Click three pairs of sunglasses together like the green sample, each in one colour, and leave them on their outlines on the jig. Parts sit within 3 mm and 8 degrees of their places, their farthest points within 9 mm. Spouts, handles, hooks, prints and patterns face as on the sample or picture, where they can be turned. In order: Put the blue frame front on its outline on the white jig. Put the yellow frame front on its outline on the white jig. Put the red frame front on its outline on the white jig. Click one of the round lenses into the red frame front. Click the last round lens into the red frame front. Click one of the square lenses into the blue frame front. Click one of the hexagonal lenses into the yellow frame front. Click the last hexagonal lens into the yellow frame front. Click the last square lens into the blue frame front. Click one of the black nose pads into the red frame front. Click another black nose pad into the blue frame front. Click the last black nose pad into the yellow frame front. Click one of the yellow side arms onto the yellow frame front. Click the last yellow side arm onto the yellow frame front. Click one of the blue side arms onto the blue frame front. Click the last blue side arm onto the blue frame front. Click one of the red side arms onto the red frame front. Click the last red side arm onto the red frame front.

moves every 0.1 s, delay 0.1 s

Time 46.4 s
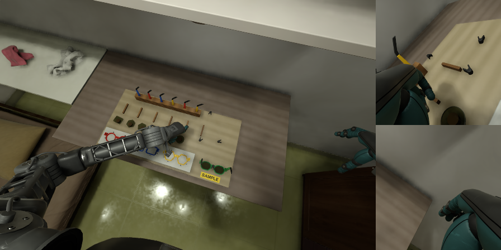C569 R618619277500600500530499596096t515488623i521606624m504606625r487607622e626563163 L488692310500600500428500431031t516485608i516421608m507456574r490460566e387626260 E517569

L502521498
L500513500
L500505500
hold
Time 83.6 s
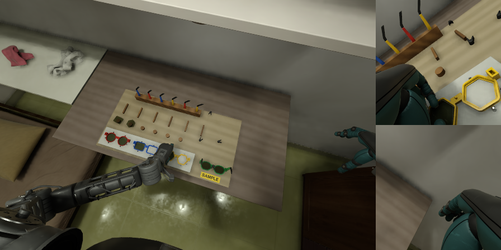C569 R618619277500600500530499596096t515488623i521606624m504606625r487607622e626563163 L476698287500600500471500404012t517474606i518438607m507457574r490460566e383631235 E517569

L500503500t500495499i500502499m500500498r500500498
L500505500t500499500i500501500m499500500r500501500
L499505499t500498500i500502500m500500499r500500499
L498505498i500498501m500500502r500500501
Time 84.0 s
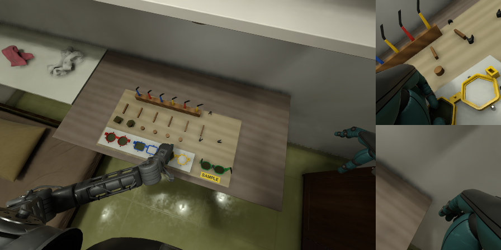C569 R618619277500600500530499596096t515488623i521606624m504606625r487607622e626563163 L476699287500600500471500404008t517471606i518439607m506456573r490460565e383632235 E517569

L498507497
L497509496t501499501i500497502m500500501
L497511496i499497502
L497513495t501501502
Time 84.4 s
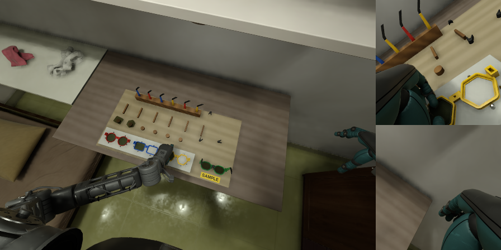C569 R618619277500600501530499596096t515488623i521606624m504606625r487607622e626563163 L476699287501600501471501404007t517468605i518437606m506457574r490460566e383631234 E517569

L496515495
L496515495t501502503i499498503
L496515495t501500502i500499502
Lt501497501i500502501m500500497r500500498
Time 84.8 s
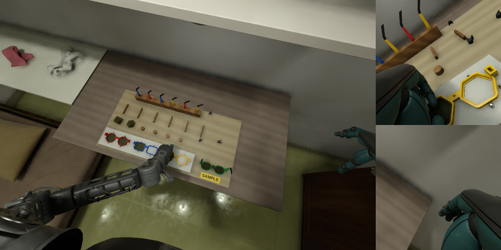C569 R618620277500600501530499596096t515488623i521606624m504606625r487607622e626563163 L476700287502600501471502404007t517468604i518436606m506456574r490460566e382631234 E517569

L496514495r500500497
Lm500500497r500500497
L496513495i500502501m500500498r500500498
L497511496t501501502i500501502m500500499r500500499
L498508497t500503502i499500502m500500502r500500502
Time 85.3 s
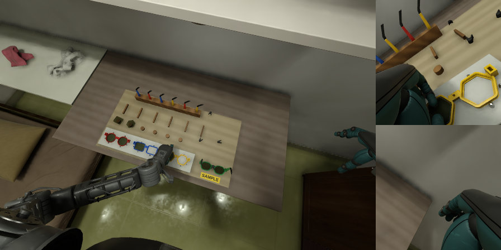C569 R618619277500600501530499596096t515488623i521606624m504606625r487607622e626563163 L475700287502600501471502404005t517466604i518436605m506456570r490460562e382631234 E517569

L498505498t500505503i499498503m500500504r500500504
L499502499t500505503m500500502
L500500500t500506503i499497503m500500502
L500497502t500511502i499491502
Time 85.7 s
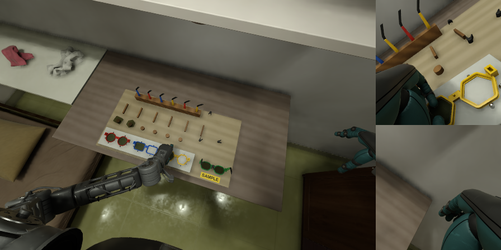C569 R618619277500600500530499596096t515488623i521606624m504606625r487607622e626563163 L475699287501600500471501404007t517469605i518436606m506457573r490460566e383631234 E517569

L496488505499499500500t498520502i497481502
L489480509500497500500t497519501i497481501e490491508
L475480520500494500500t499508500i499492500
L461486531500491500500t500499500i500501500
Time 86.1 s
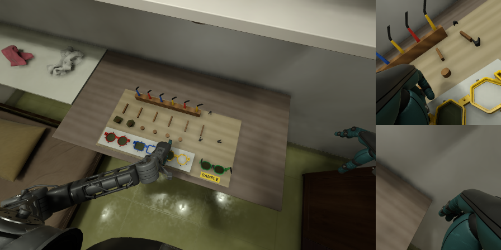C569 R618619277500600500530499596096t515488623i521606624m504606625r487607622e626563163 L473694289501600500474500403037t515489608i515417609m506457574r490460566e381630236 E517569

L451492537500489500500i501504500
L449494538500488500500t500498500
L449497538500488500500t500499500e479474511
L450498539500489500500e482474512
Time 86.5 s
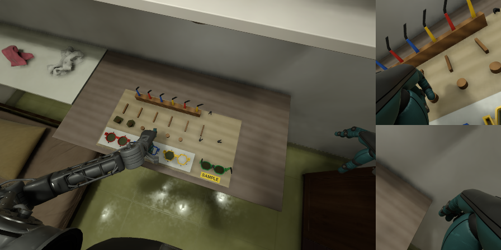C569 R618619277500600501530499596096t515488623i521606624m504606625r487607622e626563163 L452691305501600499491500400032t516486608i516421609m506457574r490460566e370618241 E517569

L449499539500489500500e484476511
L450500538500489500500e487479509
L450502537500488501500e490483509
L452502537500489501500
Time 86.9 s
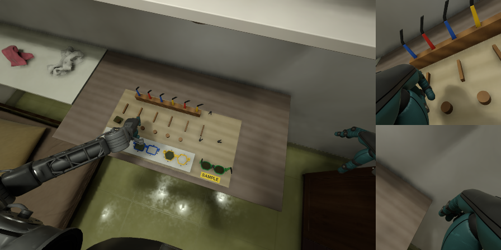C569 R618619277500600500530500596096t515488623i521606624m504606625r487607622e626563163 L432691321501600499506499400032t516485608i516421609m506457574r490460566e364609245 E517569

L460502531500491500500
L469502524500493500500
L482502513
hold
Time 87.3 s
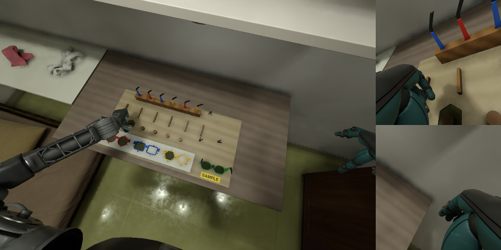C569 R618619277500600501530499596096t515488623i521606624m504606625r487607622e626563163 L418692331501600499516499401032t516485608i516421609m506457574r490460566e363607247 E517569

hold
hold
hold
L504510500
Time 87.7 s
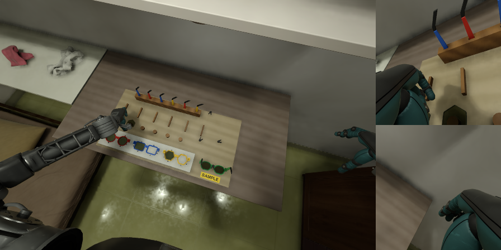C569 R618619277500600500530499596096t515488623i521606624m504606625r487607622e626563163 L418692331501600499516499401032t516485608i516421609m506457574r490460566e363607247 E517569

L508519500501499500500
L508524499
L504521499
L500513500
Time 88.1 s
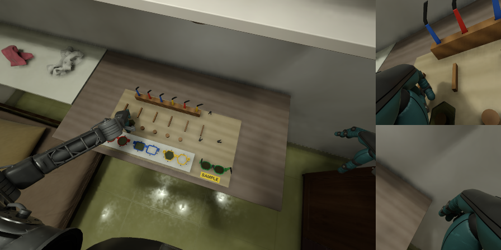C569 R618619277500600500530499596096t515488623i521606624m504606625r487607622e626563163 L421700331501600500517500401032t516485608i516421609m506457574r490460566e367614245 E517569

hold
hold
Lt501496499i501505499
Lt501495499i500505499
Li500504499
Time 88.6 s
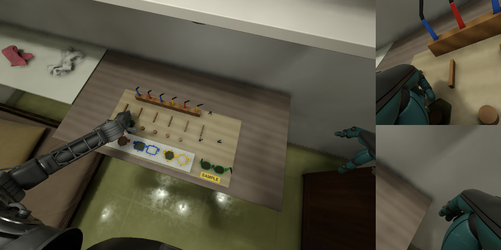C569 R618619277500600500530499596096t515488623i521606624m504606625r487607622e626563163 L421701331501600500517500401030t516484608i516422608m506457574r490460566e368615245 E517569

Lt500495500i500505500
Li501505500
L500501500t500500499i500501500
Lt500499499i500502499m500500499r500500499
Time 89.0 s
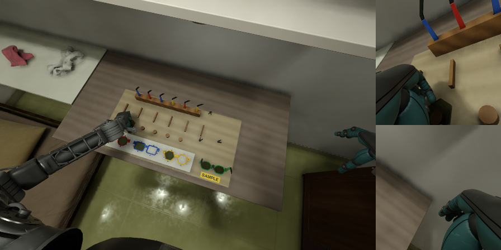C569 R618619277500600500530499596096t515488623i521606624m504606625r487607622e626563163 L421701331501600500517500401023t516480607i516427608m506457574r490460566e368614245 E517569

Lt500497498i500504498m500500497r500500497
hold
L500500500m500500497r500500497
L500499500m500500497r500500497
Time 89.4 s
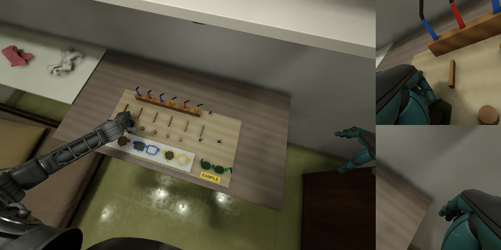C569 R618619277500600500530499596096t515488623i521606624m504606625r487607622e626563163 L421701331501600500517500401023t516480606i516427607m507457571r490460563e368615245 E517569

L500493500i501505499m500500497r500500497
L500488500m500500497r500500497
L500490501
Lt500497500m500500497r500499498
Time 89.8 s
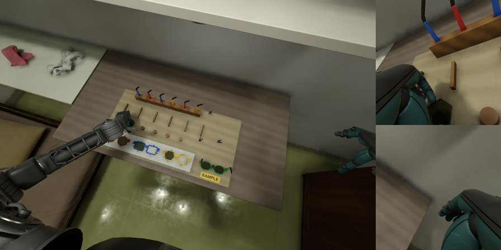C569 R618619277500600500530500596096t515488623i521606624m504606625r487607622e626563163 L421698331501600500517500401023t516480606i517427608m507456568r490460560e367613245 E517569

L500500500
hold
Lm500499499r500499499
L506497496500501500500
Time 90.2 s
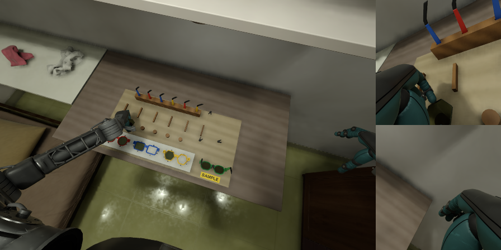C569 R618619277500600500530499596096t515488623i521606624m504606625r487607622e626563163 L421698331501600500517500401023t516480607i517428608m507456565r490459558e366613245 E517569

L516493489500503500500
L528490480500506500500
L539490473500508499500e502504497
L547492467500508499500e506509496
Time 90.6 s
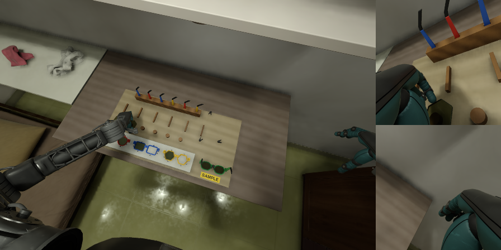C569 R618619277500600500530499596096t515488623i521606624m504606625r487607622e626563163 L428695326501600500512500401024t516480607i517428608m507456564r490458557e367613244 E517569

L551493466500509498500
L553495465500509498500
L552497465500509498500
L552498464500509499500
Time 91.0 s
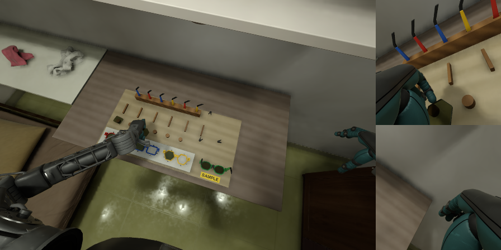C569 R618619277500600500530499596096t515488623i521606624m504606625r487607622e626563163 L448692312503600500500500400024t516480607i517428608m507456564r490458557e372620241 E517569

L552499464499510499500
L552500464499510498500e523522494
L552502465499509498500e525522494
L551504465500509498500e528522493
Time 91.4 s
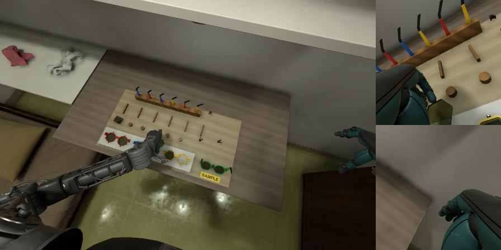C569 R618619277500600500530500596096t515488623i521606624m504606625r487607622e626563163 L466692299504600499488500401024t516480607i517428608m507456564r490458557e378627239 E517569

L551506466500509498500e530522491
L545507469500509498500e528519492
L536507475499507499500e524515494
L524506484499505499500e516509497
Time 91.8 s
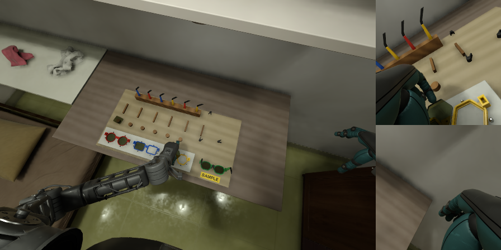C569 R618619277500600500530500596096t515488623i521606624m504606625r487607622e626563163 L488694285507600499475500403024t516480607i517428608m507456564r490458557e392637235 E517569

L511503493t501496499e508504499
Le502501500
L499500500
hold
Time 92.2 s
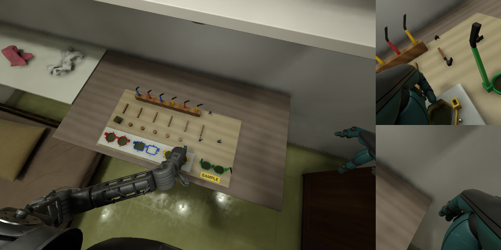C569 R618619277500600500530500596096t515488623i521606624m504606625r487607622e626563163 L492695282507600498472500404024t517480607i517428608m507456564r490458557e394638234 E517569

hold
L499502500
L499504501
L499505501
L499505501
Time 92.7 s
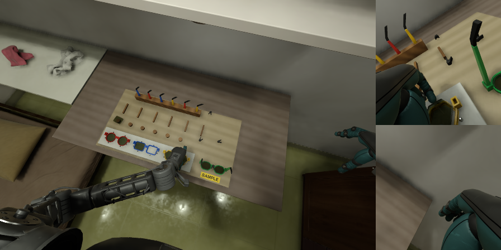C569 R618619277500600500530499596096t515488623i521606624m504606625r487607622e626563163 L492696282507600498472500404024t517480607i517428608m507456564r490458557e394638234 E517569

L499505500
L499505500501500500500
L500505500
L500504500t500497499i500503499
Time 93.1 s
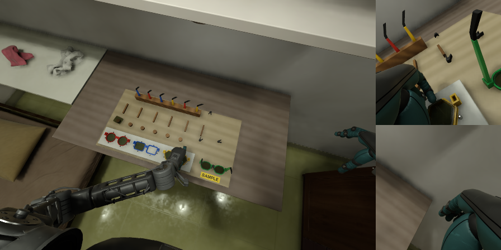C569 R618619277500600500530499596096t515488623i521606624m504606625r487607622e626563163 L492698282507600498472501404024t517480607i517428608m507456564r490458557e394638234 E517569

Lt500499500i500501500
Lt500501500i500499500
L500499500t499503500i500497500
L500498500t500498499i500501499m500501510r500502509
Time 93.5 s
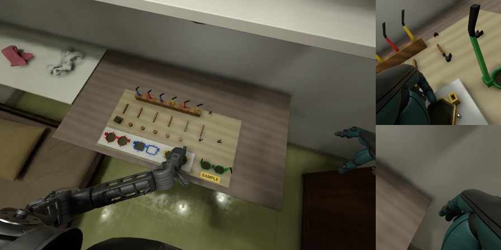C569 R618619277500600500530499596096t515488623i521606624m504606625r487607622e626563163 L492699282507600498472501404024t517481607i517427608m507456564r490458557e394638234 E517569

L500498500501500504500t500494499i500505499m500501508r500502507
L500498500502500507500i501506499m500500502r500500502
L501498500502500506500t500498500i500504500m500500502r500500502
L501499500t500498500i500504501r500500503
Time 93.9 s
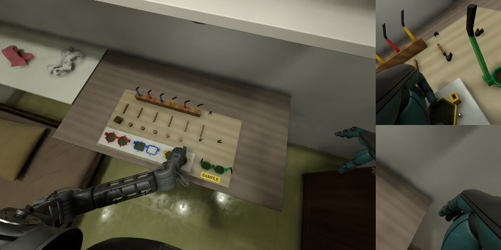C569 R619619277500600500530499596096t515488623i521606624m504606625r487607622e626563163 L492698282502600500472501404017t517476606i517431607m507456571r490459563e396640234 E517569

L499500500500500501500i500504501
Lt501497500
Lt501496500i500502500
Lt501496500
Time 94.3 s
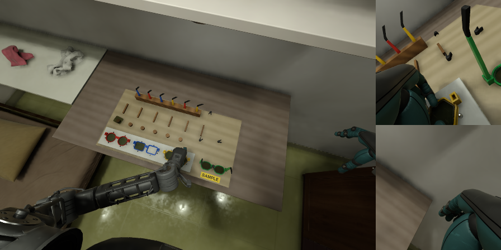C569 R618619277500600500530499596096t515488623i521606624m504606625r487607622e626563163 L492698282500600500472500404012t517474606i517435608m507457574r490460566e396640234 E517569

Lt500501500
Lt500499499i501504498m500500499r500500498
L500502500t500501500i500501500m500500501r500501500
L500504500t500498499i500502499m500500499r500500499
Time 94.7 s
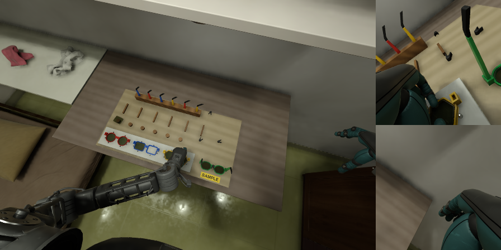C569 R618619277500600500530499596096t515488623i521606624m504606625r487607622e626563163 L492698282500600500472500404009t517472606i518438607m507457573r490460565e396640234 E517569

L500505499t500500501i500499500m500499501r500500501
L499505499t500498501i500499501
L499505498
L498506498t500499500
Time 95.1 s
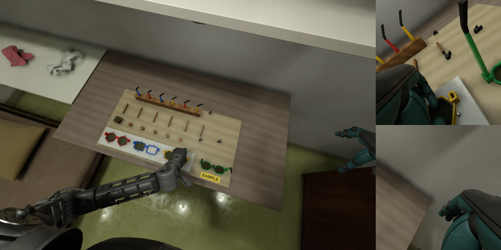C569 R618619277500600501530499596096t515488623i521606624m504606625r487607622e626563163 L492699282501600500472501404008t517470606i518437607m507456574r490460566e396640234 E517569

L497508497i499499501
L497510497t500500501i499499501
L496512496
L495513496
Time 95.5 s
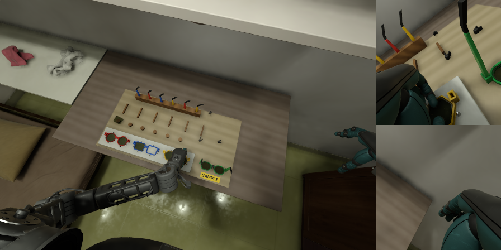C569 R618619277500600501530499596096t515488623i521606624m504606625r487607622e626563163 L492699282501600501472501404008t517469605i518436606m507456574r490460566e396640233 E517569

L495515496i500499502
L494516495t501501503i500500503
L494517495
Lt501504504i499497504
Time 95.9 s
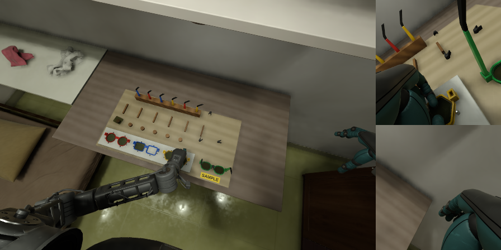C569 R618619277500600501530499596096t515488623i521606624m504606625r487607622e626563163 L491700281502600501472502404003t518466604i519439605m507456574r490460566e395639232 E517569

Lt500506505
Lt500507505i498495505
Lt500508506i498494506
L496514496t500511506i497490506
L497511497t500512507i497488507e501500503
L498508498t500513507i497487507
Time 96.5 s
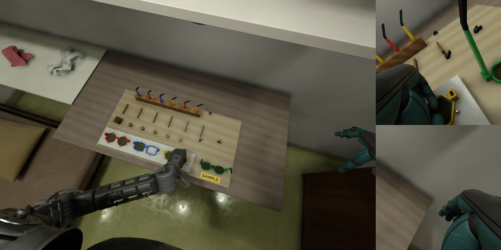C569 R618619277500600501530499596096t515488623i521606624m504606625r487607622e626563163 L491700282502600501472502404003t517466604i518440605m507456574r490460566e395639232 E517569

L499506499t501514506i497487506
L500504499i497488505
L500502499t500511504
L499497501t499520503i496479502
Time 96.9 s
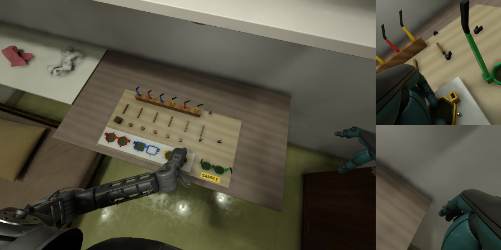C569 R618619277500600501530499596096t515488623i521606624m504606625r487607622e626563163 L492699282501600500472501404013t518473608i517434609m507456574r490460566e396639234 E517569

L495489504t499521502i497479500
L484484510500501501500t498516499i497484498
L468484519500502500500t499497497i501503498
L455489527500503500500t499489497i501510498e459472517
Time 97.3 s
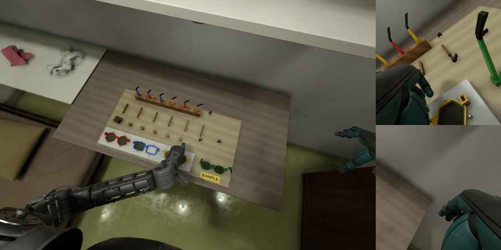C569 R618619277500600500530500596096t515488623i521606624m504606625r487607622e626563163 L488694285500600500471500404046t516495609i514412609m507456574r490460566e394638235 E517569

L448493532500503500500i501510499e455465519
L448494533500503500500t500494498e457461519
L448496532500503500500e460458516
L447497532500503500500e464456516
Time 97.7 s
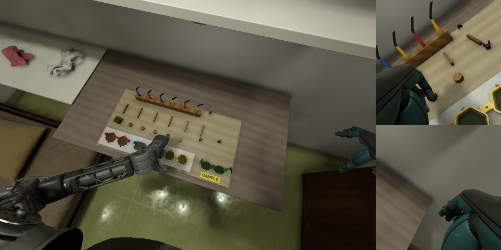C569 R618619277500600501530499596096t515488623i521606624m504606625r487607622e626563163 L465691298500600500466500406028t516482606i516423608m507456574r490460566e373621243 E517569

L446498532500503500500i500501499e468455515
L447499532500503500500e472455514
L447500532500503500500e477456513
L447500533500503500500e482457513
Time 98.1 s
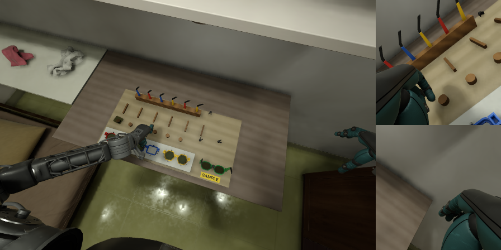C569 R618619277500600500530500596096t515488623i521606624m504606625r487607622e626563163 L444690311500600500462500407027t516482606i516424607m507456574r490460566e362603249 E517569

L447500533500503500500
L447500532500503500500
L448501531500503500500
L448502531500503500500
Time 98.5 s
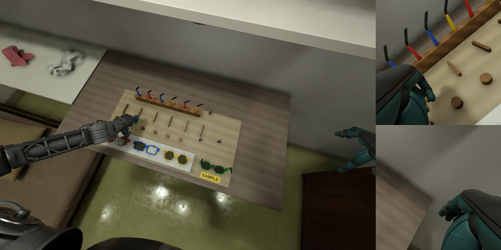C569 R618619277500600501530499596096t515488623i521606624m504606625r487607622e626563163 L423691324500600500459500409027t516482606i516424607m507456574r490460566e357589254 E517569

L448502531500503500500
L452502530
L460502525500502501500
L473502517
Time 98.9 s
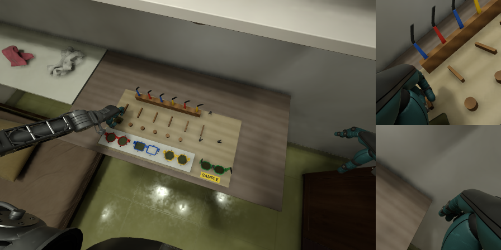C569 R618619277500600501530499596096t515488623i521606624m504606625r487607622e626563163 L404692336500600500456500410027t516482606i516424607m507456574r490460566e357583257 E517569

L486501508500501500500
hold
hold
hold
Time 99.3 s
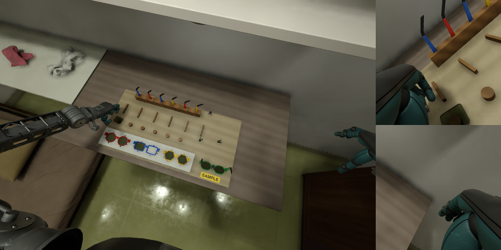C569 R618619277500600500530499596096t515488623i521606624m504606625r487607622e626563163 L400692338500600500455500411027t516482606i516424607m507456574r490460566e357583258 E517569

L504510499
L507519498
L507525497500501500500
L503522499
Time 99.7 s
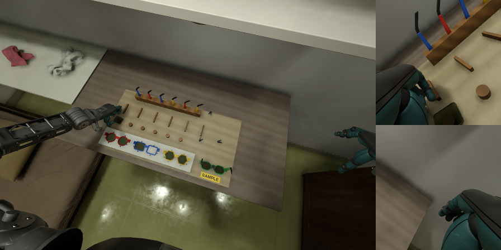C569 R618619277500600500530499596096t515488623i521606624m504606625r487607622e626563163 L402696337500600500455500411027t516482606i516424607m507456574r490460566e358586258 E517569

L500513500
L500505500
hold
hold
hold
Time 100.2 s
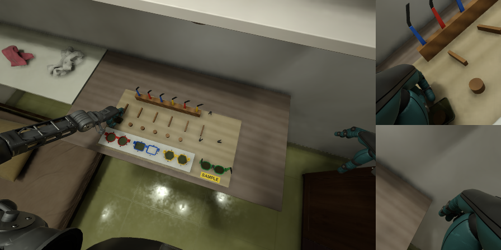C569 R618619277500600500530499596096t515488623i521606624m504606625r487607622e626563163 L403701337500600500454500411027t516482606i516424607m507456574r490460566e360591258 E517569

Lt501496500i501505500
hold
Li501505500
Lt500498500i500505500
hold
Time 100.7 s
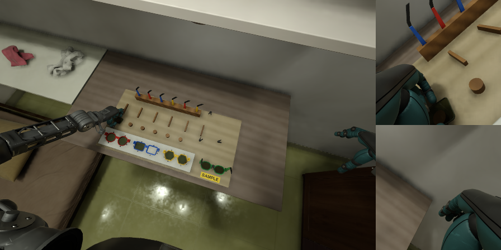C569 R618619277500600500530499596096t515488623i521606624m504606625r487607622e626563163 L403701337500600500454500411020t517478606i517430607m507456574r490460566e360591258 E517569

Lt500502500i500500501
Lt500500499i500502499m500501499r500500499
Lt500498499i501503498m500500497r500500497
Lt500496500i501504499m500500497
